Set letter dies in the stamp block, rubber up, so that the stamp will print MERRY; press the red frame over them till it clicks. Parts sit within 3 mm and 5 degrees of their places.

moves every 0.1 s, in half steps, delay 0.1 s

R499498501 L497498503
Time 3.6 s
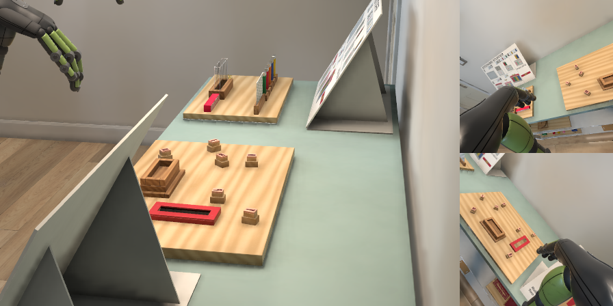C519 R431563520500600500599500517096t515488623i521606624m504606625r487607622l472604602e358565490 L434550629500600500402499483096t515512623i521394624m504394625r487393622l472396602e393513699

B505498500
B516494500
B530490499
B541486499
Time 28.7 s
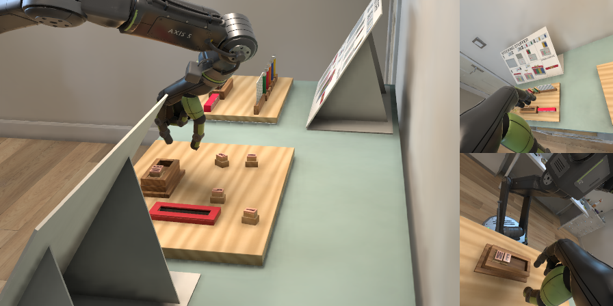C519 R485604579505599514418496557023t515520624i516573625m506544572r490539563l478539558e443533533 L458550661499600500407499463096t515512623i521394624m504394625r487393622l472396602e403513722

R564516569506548495500r500501502l501500501
R540528545503536497500m500499501
R517536522502522496500
R504526507500512497500
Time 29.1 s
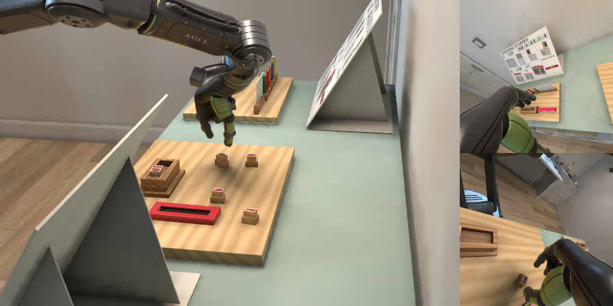C519 R497608591511598514437496578023t515521624i516573625m506544573r490540565l479539560e447534537 L458550661499600500407499463096t515512623i521394624m504394625r487393622l472396602e403513722

hold
hold
hold
hold
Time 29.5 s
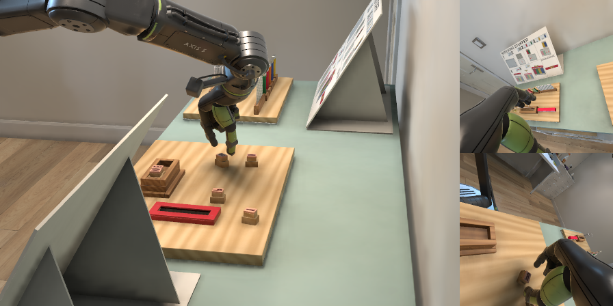C519 R497611592513598514441496581023t515521624i516573625m506543574r490540566l479539560e447535537 L457550661499600500407499463096t515512623i521394624m504394625r487393622l472396602e403513722

hold
hold
R496498501
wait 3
R497506503t500504500i500495500
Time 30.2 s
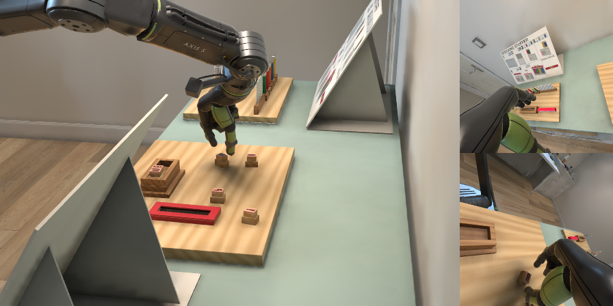C519 R497612592513598514441497581023t515521624i516573625m506543574r490540566l479539560e447535537 L458550661499600500407499463096t515512623i521394624m504394625r487393622l472396602e403513722

R496516504
R497520503t500504500i500495500
R499516501t500504500i500495500e505500509
R497510500i499495500
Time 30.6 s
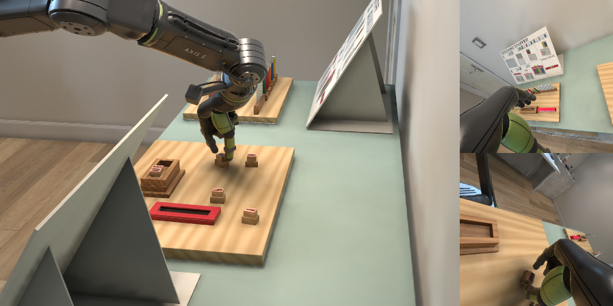C519 R497615592513598514441496581016t515525624i516568626m506543574r490540566l479539560e448537538 L458550661499600500407499463096t515512623i521394624m504394625r487393622l472396602e403513722

Rt500503500i500495500
Rt500504500i500495500
Ri500494500
Rt499504500i500494500
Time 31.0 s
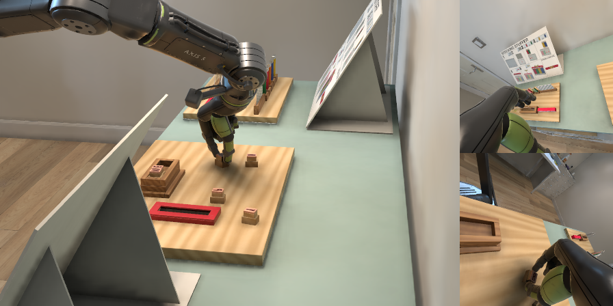C519 R497616592513598514441496581009t516529624i516562626m506543574r490540566l479539560e448536538 L457550661499600500407499463096t515512623i521394624m504394625r487393622l472396602e403513722

R497492503t500504500i501494500
R497474503499506499500t500503499i501496498
R497456503495518497500t501508498i501492497m500500498r500501498l500500498
R494446503483546496500t501512496i501489495m500500497r500500497l501500497
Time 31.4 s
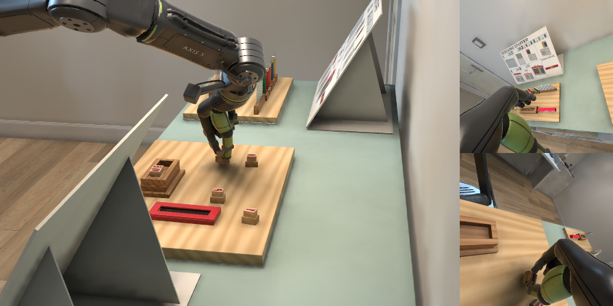C519 R497613592514598513444498583007t515529625i516559626m506543574r490540566l479539560e447535538 L458550661499600500407499463096t515512623i521394624m504394625r487393622l472396602e403513722

R489446502472574498500m500500497r500500497e460424485
R482450495468588507500t501512497i502489497m500500497r500500497l501501497
R475460485471592515500i502489497m500500497r500500497
R469476474481594520500m500500497r500500497l500500498e467438508
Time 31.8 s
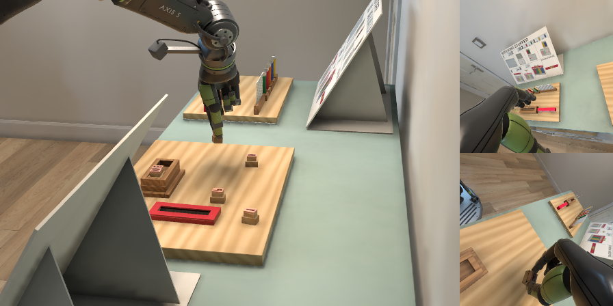C519 R493602589508598482502518598005t515531624i516559626m506544569r490540561l479540556e438516536 L457550661499600499407499463096t515512623i521394624m504394625r487393622l472396602e403513722

R465490467489596518500m500500497r500500497l500500498e465452500
R461496463497594511500e459444505
R461494465499586501500m500500497r500501497l500501498e457436515
R469496477499562496500e466450519
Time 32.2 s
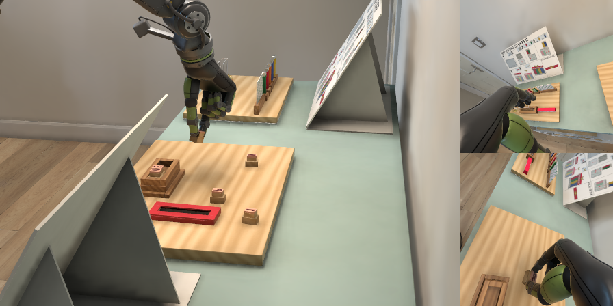C519 R485601581485597480561525575005t515531624i516559626m506544566r490540558l479540553e429504537 L458550661499600500407499463096t515512623i521394624m504394625r487393622l472396602e403513722

R479498489497538494500t502511497m500500497l500501498e482460527
R486498494497526494500
R488496492497522494500m500501498r499501499l500501499
R486498491497522494500e493464546
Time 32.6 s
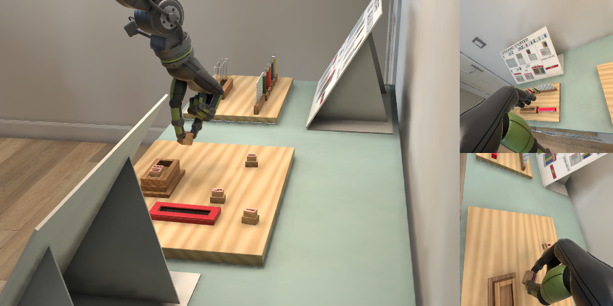C519 R482601579485597482577523560005t516531624i516559626m506544564r490541557l478541551e426498542 L458550661499600499407499463096t515512623i521394624m504394625r487393622l472396602e403513722

R485498489496522493500e493468544
R485498489499522493500r500502499e492478526
R485496492499524493500e490488507
R485498492498524491500e490496492
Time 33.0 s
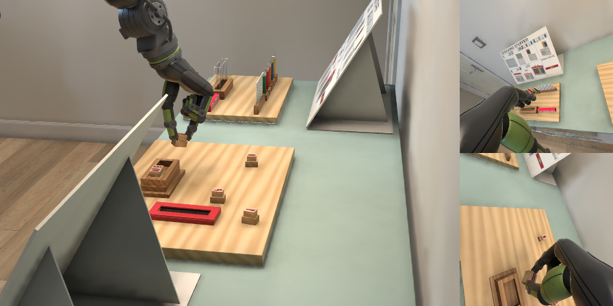C519 R480601577487598483587520546006t516531624i516559626m506545563r490543556l478542551e424491550 L457550661499600499407499463096t515512623i521394624m504394625r487393622l472396602e403513722

R488498492498524491500e490504480
R488498492498524491500e488518460
R488496492496524490500e486526448
R488496492496522490500
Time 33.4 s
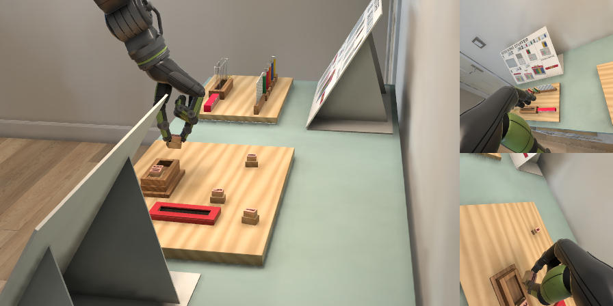C519 R477601574491598483595514527006t516531624i516559626m506545563r490543555l478542551e421493542 L458550661499600500407499463096t515512623i521394624m504394625r487393622l472396602e403513722

R488498492498522491500
R484500491496528490500
R475504485494546484500e504548448
R471506480495554480500e514554455
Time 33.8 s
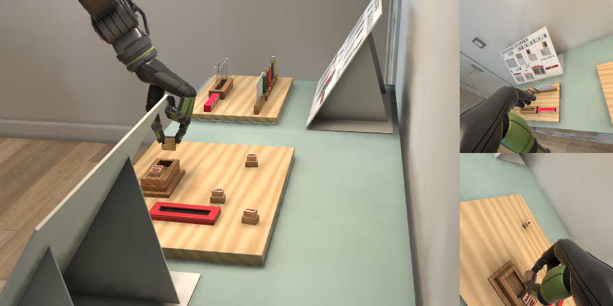C519 R475602572494598482599508509006t516531624i516559626m506545563r490543555l478542551e420497537 L457550661499600499407499463096t515512623i521394624m504394625r487393622l472396602e403513722

R478514482497544481500e522540477
R485516489498526489500e526526496
R492510497499512496500
hold
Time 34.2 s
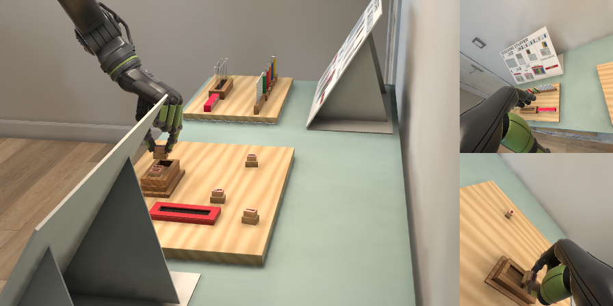C519 R471605569500598481598496481006t516531624i516559626m506545563r490543555l478542551e424506531 L458550661499600500407499463096t515512623i521394624m504394625r487393622l472396602e403513722

hold
hold
R497498500
R497500497
R497504494500502500500
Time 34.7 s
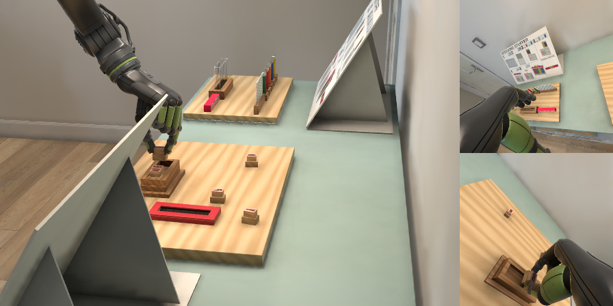C519 R471605569500598481598497481006t516531624i516559626m506545563r490543555l478542551e424506531 L457550661499600500407499463096t515512623i521394624m504394625r487393622l472396602e403513722

R497506497
R497508500
R499508501
R499508501
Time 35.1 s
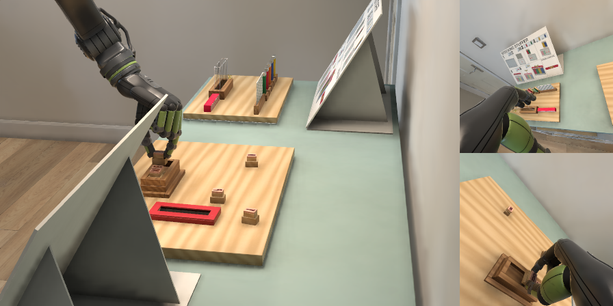C519 R471607568499598481598497480006t516531624i516559626m506545563r490543555l478542551e425508530 L458550661499600500407499463096t515512623i521394624m504394625r487393622l472396602e403513722

R497508500
R497508500
R499508501
R497508503
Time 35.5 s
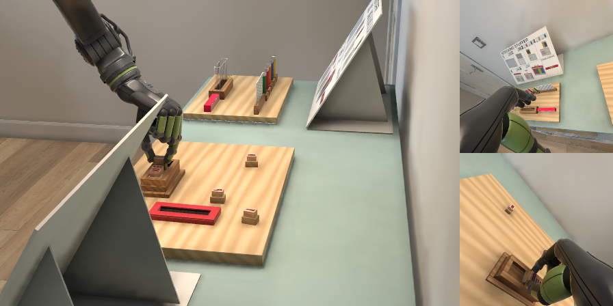C519 R471609568499598481598497480006t516531624i516559626m506545563r490543555l478542551e426510530 L457550661499600500407499463096t515512623i521394624m504394625r487393622l472396602e403513722

R496506501
R497506500
R497506500
R497506500
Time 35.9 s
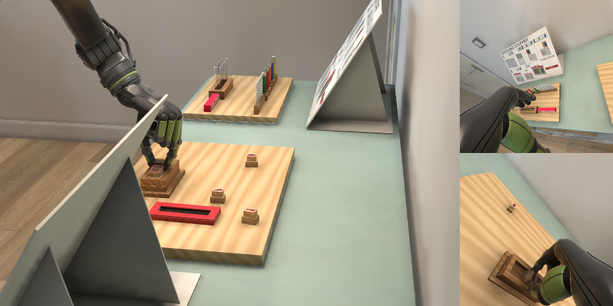C519 R471611568499598481598497480006t516531624i516559626m506545563r490543555l478542551e428512529 L457550661499600500407499463096t515512623i521394624m504394625r487393622l472396602e403513722

hold
R499498501
hold
hold
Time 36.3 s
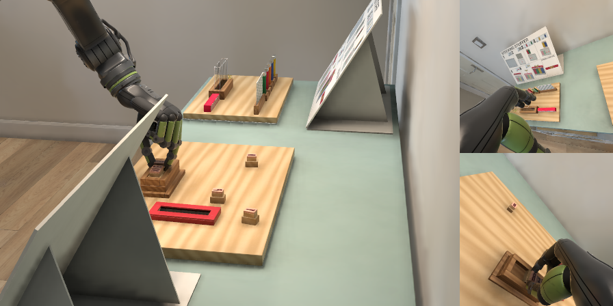C519 R471611568499598481598497480006t516531624i516559626m506545563r490543555l478542551e428512529 L457550661499600500407499463096t515512623i521394624m504394625r487393622l472396602e403513722

R497498500
hold
hold
R497498500501500499500t501510498i501490497
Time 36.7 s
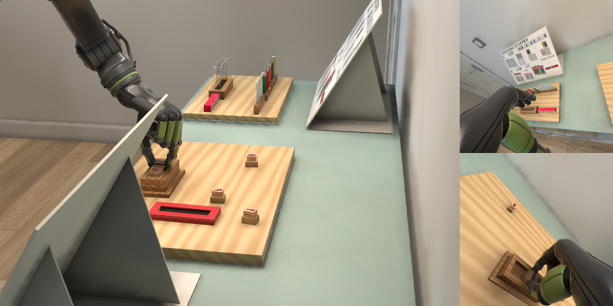C519 R471611568499598481598497480006t516531624i516559626m506545563r490543555l478542551e428512529 L457550661499600500407499463096t515512623i521394624m504394625r487393622l472396602e403513722

Rt501504499i501496499
Rt500499500i500501500
Rt500497500i500503500
R499498501497500500500t500495500i500504500
